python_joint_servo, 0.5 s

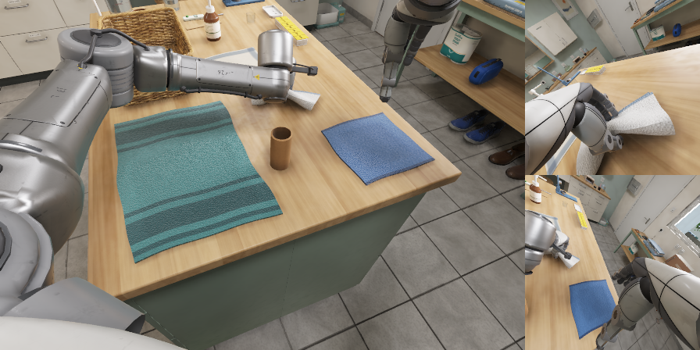R joints 97 39 -64 93 -112 91 -107, 622 20 246, 0 0 -100, 100 0 0, 104, tips 9 -10 133, 25 112 135, 7 113 135, -11 113 131. L joints 70 51 -82 85 38 -58 83, 819 266 20, 13 3 -99, -96 -23 -13, 37, tips 14 -23 134, 25 -77 136, 6 -77 135, -11 -70 132. Torso joints 697. Camera 127 33 512, 59 26 -77, 41 -91 0
right.servo_j([1.698, 0.674, -1.123, 1.620, -1.963, 1.588, -1.872])
right.gripper.move(0.104)
right.move_thumb(0.009, -0.010, 0.133)
right.move_index(0.025, 0.112, 0.135)
right.move_middle(0.007, 0.113, 0.135)
right.move_ring(-0.011, 0.113, 0.131)
left.servo_j([1.219, 0.893, -1.427, 1.492, 0.656, -1.011, 1.454])
left.gripper.move(0.037)
left.move_thumb(0.014, -0.023, 0.134)
left.move_index(0.025, -0.077, 0.136)
left.move_middle(0.006, -0.077, 0.135)
left.move_ring(-0.011, -0.070, 0.132)
torso.move(0.697)

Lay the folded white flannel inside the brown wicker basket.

right.servo_j([1.697, 0.674, -1.123, 1.618, -1.963, 1.587, -1.873])
left.servo_j([1.208, 0.885, -1.426, 1.478, 0.608, -1.000, 1.473])
left.gripper.move(0.012)
left.move_thumb(0.015, -0.028, 0.134)
left.move_index(0.025, -0.068, 0.135)
left.move_middle(0.006, -0.068, 0.135)
left.move_ring(-0.011, -0.059, 0.132)
